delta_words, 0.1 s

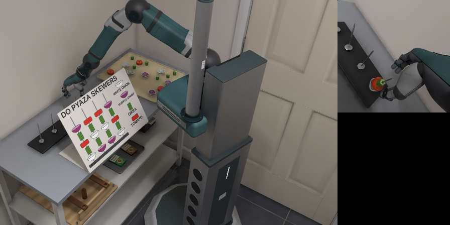R -393 1216 1473, 7 100 -2, -96 8 26, 60, tips 15 8 125, 21 84 125, 4 81 125. Base. Camera 1345, 3 66 75, 100 -5 0

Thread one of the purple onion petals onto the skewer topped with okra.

R right 4 up 25 away 7 tipaway 1 cw 1 tipleft 4 open 2t500500500i500501500m500504500 B500500500
